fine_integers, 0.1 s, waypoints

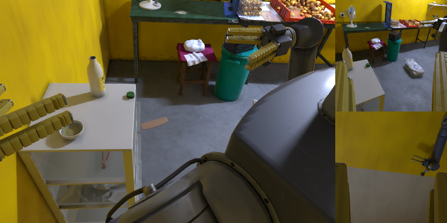R 385 -245 345, 33 93 -14, -94 32 -12, 110. L 334 309 422, 51 -86 -10, -83 -52 21, 110. Camera -22 318 684, 58 -46 -68, -57 -82 6
38512,-24533,34478,-11099,13890,8149,11014,33430,30863,42227,17234,-7534,13839,11015

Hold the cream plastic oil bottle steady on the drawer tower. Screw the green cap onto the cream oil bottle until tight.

38512,-24533,34478,-11099,13890,8149,11014,33430,30863,42227,17234,-7534,13839,11015
